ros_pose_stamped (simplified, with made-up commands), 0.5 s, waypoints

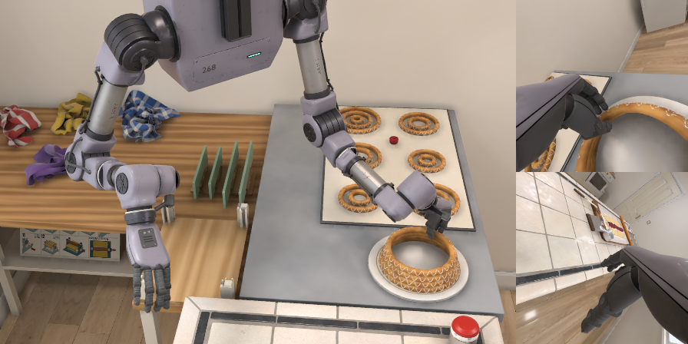R 360 -379 252, 0 -29 -96, 100 0 0, 96, tips 15 -12 123, 26 105 124, 5 106 125, -16 106 122, -40 102 103. L 418 404 69, 0 0 -100, 25 -97 0, 21, tips 15 -29 124, 22 -65 126, 5 -65 125, -11 -41 65, -27 -38 59. Base. Camera 1324 -676 1253, -70 41 -59, 53 85 -3
right_pose: {position: {x: 0.3604, y: -0.3791, z: 0.2521}, orientation: {x: 0.699, y: 0.700, z: -0.104, w: 0.105}}
right_gripper: {position: 0.0960}
right_thumb: {thumb_x: 0.0150, thumb_y: -0.0121, thumb_z: 0.1230}
right_index: {index_x: 0.0259, index_y: 0.1055, index_z: 0.1244}
right_middle: {middle_x: 0.0050, middle_y: 0.1064, middle_z: 0.1253}
right_ring: {ring_x: -0.0161, ring_y: 0.1062, ring_z: 0.1217}
right_little: {little_x: -0.0397, little_y: 0.1020, little_z: 0.1032}
left_pose: {position: {x: 0.4181, y: 0.4041, z: 0.0686}, orientation: {x: 0.992, y: 0.127, z: 0.000, w: 0.000}}
left_gripper: {position: 0.0206}
left_thumb: {thumb_x: 0.0149, thumb_y: -0.0291, thumb_z: 0.1244}
left_index: {index_x: 0.0220, index_y: -0.0646, index_z: 0.1256}
left_middle: {middle_x: 0.0050, middle_y: -0.0647, middle_z: 0.1251}
left_ring: {ring_x: -0.0114, ring_y: -0.0406, ring_z: 0.0655}
left_little: {little_x: -0.0270, little_y: -0.0375, little_z: 0.0589}
base: {forward: 0.0000, left: 0.0000, turn_left: 0.000}

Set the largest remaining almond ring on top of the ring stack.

right_pose: {position: {x: 0.3608, y: -0.3787, z: 0.2519}, orientation: {x: 0.699, y: 0.700, z: -0.104, w: 0.105}}
right_thumb: {thumb_x: 0.0150, thumb_y: -0.0120, thumb_z: 0.1231}
right_index: {index_x: 0.0259, index_y: 0.1054, index_z: 0.1244}
right_middle: {middle_x: 0.0050, middle_y: 0.1063, middle_z: 0.1253}
right_ring: {ring_x: -0.0161, ring_y: 0.1062, ring_z: 0.1218}
left_pose: {position: {x: 0.4080, y: 0.4163, z: 0.1036}, orientation: {x: 0.992, y: 0.127, z: 0.000, w: 0.000}}
left_gripper: {position: 0.0204}
left_thumb: {thumb_x: 0.0150, thumb_y: -0.0288, thumb_z: 0.1245}
left_middle: {middle_x: 0.0050, middle_y: -0.0642, middle_z: 0.1254}
left_ring: {ring_x: -0.0115, ring_y: -0.0401, ring_z: 0.0658}
left_little: {little_x: -0.0271, little_y: -0.0375, little_z: 0.0591}
base: {forward: -0.0003, left: 0.0003, turn_left: 0.000}
